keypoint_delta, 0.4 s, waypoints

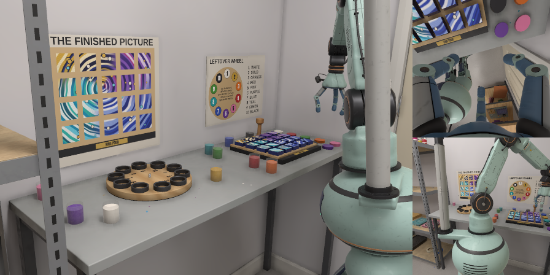R 518 257 1485, -1 100 0, 100 1 1, 90, tips 0 -53 147, 46 26 146, -46 26 146. Base. Camera 1297, 1 25 97, 100 -2 0

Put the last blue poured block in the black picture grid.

R548493453496501498505500498t500500500i500500500m500500500 B500500500
